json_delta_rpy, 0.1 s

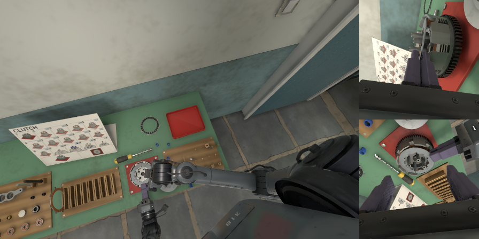R 307 45 981, 21 26 -94, -70 71 5, 94. L 308 121 850, 91 -37 -18, -17 7 -98, 6. Base. Head -39 69. Camera 203 -36 1774, 28 -23 -93, -64 -77 0

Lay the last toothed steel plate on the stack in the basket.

{"left": {"position": {"x": -6.4, "y": 4.0, "z": 5.6}, "rotation": {"roll": 0.5, "pitch": 0.3, "yaw": 0.3}, "grip": 0.09}}
